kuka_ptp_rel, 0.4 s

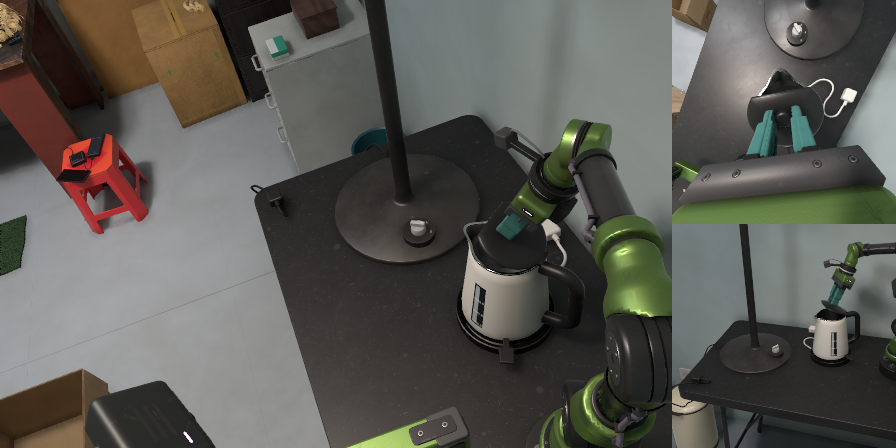R joints 28 -18 5 122 3 76 94, 295 -34 273, 34 23 -91, 56 -83 0, 23. Camera -231 280 1012, 66 -6 -75, -30 -94 -19

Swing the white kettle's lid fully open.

PTP_REL {A1 0.75, A2 -5.19, A3 -8.47, A4 1.42, A5 0.06, A6 6.51, A7 -10.17}
GRIP(20.6)
